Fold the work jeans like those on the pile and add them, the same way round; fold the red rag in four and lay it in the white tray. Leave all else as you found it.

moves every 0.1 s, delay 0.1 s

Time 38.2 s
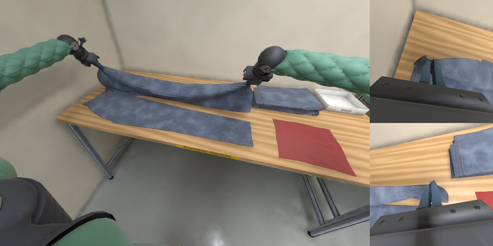C543 R584586418508573568599502486004e669541291 L368588479518573566597500475008e330557320 E520542

R501496493515497498500 L497496495516500496500
R501495493515497497500 L497497495515500497500
R501495492515497497500 L498496495514500497500
R500495492514497498500 L498496495513500497500
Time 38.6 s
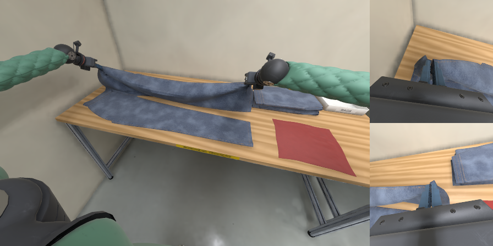C543 R584584416507557582600501491004e673547285 L367588478521557579597500475008e325556311 E520542

R501496493512497499500 L498496495512500497500
R500497495509498499500 L498496496510500497500
R500497496506499499500 L500497497507500498500
R501497497503499499500
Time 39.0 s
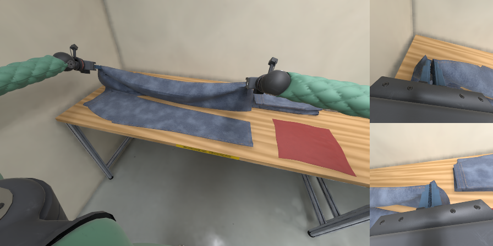C543 R584583414504544590600501495004e676552281 L366587477523544587597500474008e322555306 E520542

R502498498 L499498498
hold
hold
hold
